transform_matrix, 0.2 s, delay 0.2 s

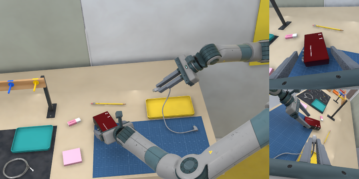R 631 360 189, 47 64 -60, 88 -34 32, 14. L 719 595 38, 82 -18 -55, -21 -98 0, 109. Camera -285 1189 1231, 61 -46 -65, -64 -77 -6
right matrix: -0.003 0.883 0.469 0.631 0.685 -0.340 0.645 0.360 0.729 0.324 -0.603 0.189; gripper: 0.014
left matrix: 0.534 -0.207 0.820 0.719 -0.110 -0.978 -0.175 0.595 0.838 0.003 -0.545 0.038; gripper: 0.109

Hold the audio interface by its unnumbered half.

right matrix: -0.004 0.883 0.469 0.631 0.684 -0.340 0.645 0.360 0.729 0.324 -0.603 0.189; gripper: 0.000
left matrix: 0.534 -0.204 0.821 0.725 -0.109 -0.979 -0.172 0.595 0.839 0.003 -0.545 0.023
